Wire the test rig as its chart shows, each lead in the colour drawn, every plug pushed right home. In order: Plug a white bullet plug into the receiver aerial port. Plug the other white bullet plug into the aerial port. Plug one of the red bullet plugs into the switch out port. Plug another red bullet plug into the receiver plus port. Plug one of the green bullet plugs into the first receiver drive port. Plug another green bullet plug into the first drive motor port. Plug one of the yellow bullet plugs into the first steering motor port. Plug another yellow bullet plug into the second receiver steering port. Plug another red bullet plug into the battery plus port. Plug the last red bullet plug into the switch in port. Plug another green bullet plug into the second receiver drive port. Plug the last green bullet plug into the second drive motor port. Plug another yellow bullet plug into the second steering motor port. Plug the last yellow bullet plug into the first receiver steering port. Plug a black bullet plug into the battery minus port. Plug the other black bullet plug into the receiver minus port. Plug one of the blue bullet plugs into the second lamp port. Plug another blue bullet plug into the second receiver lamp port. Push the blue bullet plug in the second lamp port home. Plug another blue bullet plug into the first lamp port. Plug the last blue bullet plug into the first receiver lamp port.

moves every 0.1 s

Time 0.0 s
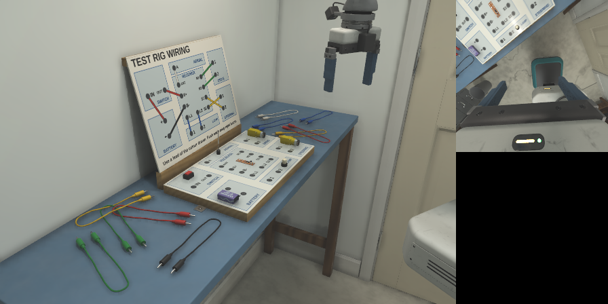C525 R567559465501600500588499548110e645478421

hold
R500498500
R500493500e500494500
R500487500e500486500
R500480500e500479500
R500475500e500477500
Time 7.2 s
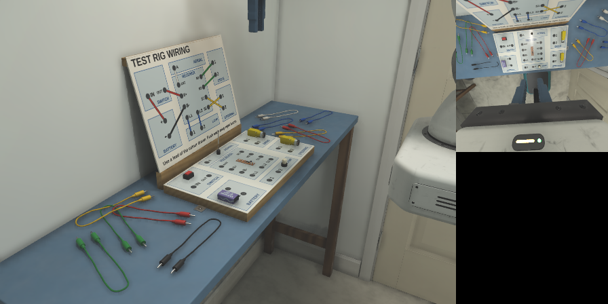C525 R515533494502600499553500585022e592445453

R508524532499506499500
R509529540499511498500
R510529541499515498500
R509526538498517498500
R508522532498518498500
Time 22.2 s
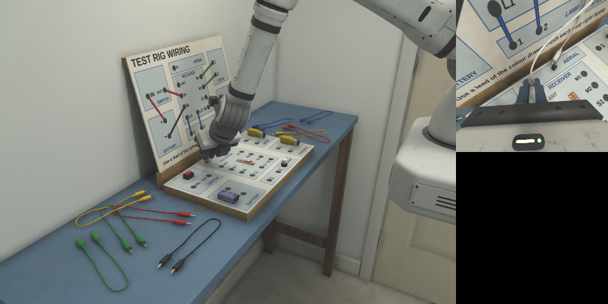C525 R482619496469576557588500548010e538489455

R501511499
R501509499
hold
R501503499
R501498498
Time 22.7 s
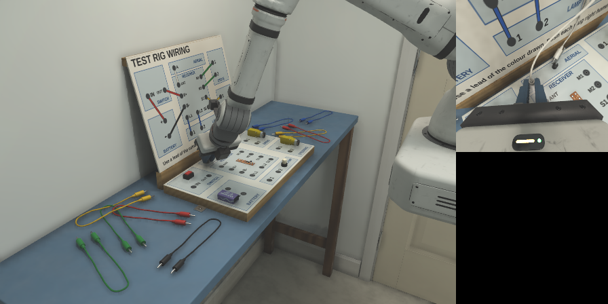C525 R482620497469576557588500548010e537491455

R501497498
hold
hold
R501497498500500500515
R501497498500500500511
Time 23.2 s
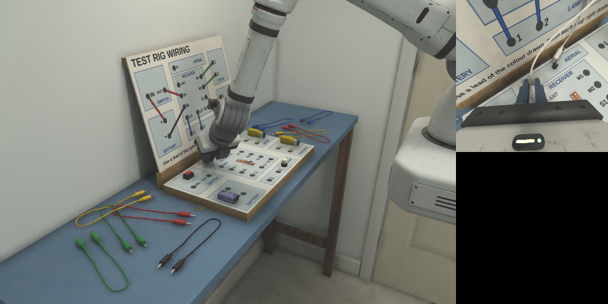C525 R482620497470577556588499548011e537490455

hold
hold
R502496497
R506488491
R510475482
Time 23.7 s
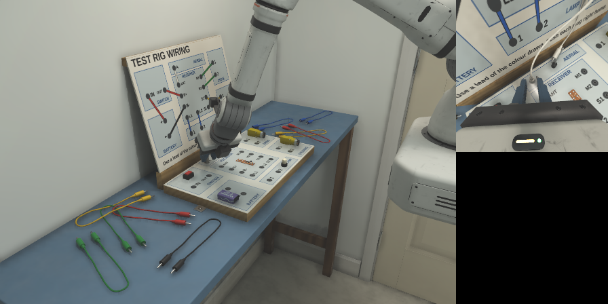C525 R483618495470577556588499548021e538488454

R514464475
R514462475501497498500
R510469483504493494500
R505478491507489490500
R502485496508488487500
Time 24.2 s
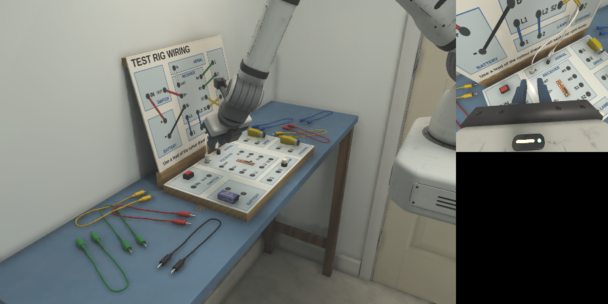C525 R488602485470576557583491555021e547474446

R501488498507487487500
R501491499507488486500
R501491501507488486500
R502491500506488486500
R503491500505488486500
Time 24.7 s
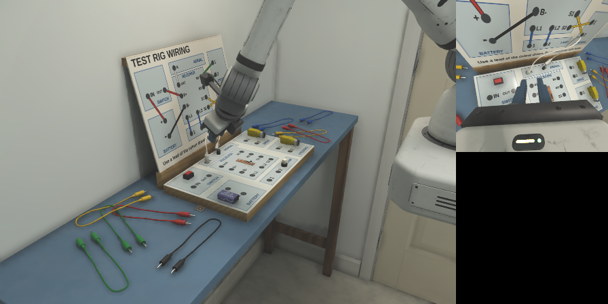C525 R489597485476576560564466569021e549472444

R505492500505488485500
R505493500505488485500
R505494500504488485500
R506494501503489485500
R507494501503489485500
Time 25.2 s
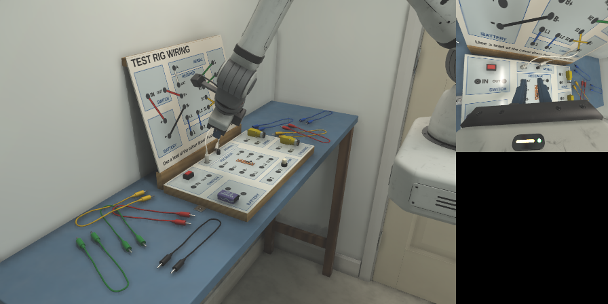C525 R492594485483577561538447576021e550470444

R508495501502489484500
R508496501501488484500
R508496501501488484500
R508497501501489484500
R509497501500489484500
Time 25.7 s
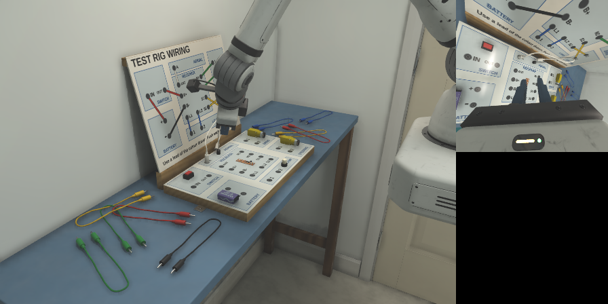C525 R495592485493579561506440579021e552468444

R509498501498489484500
R509498502498488485500
R508498502497488485500
R508498501497488485500
R508499501496489485500
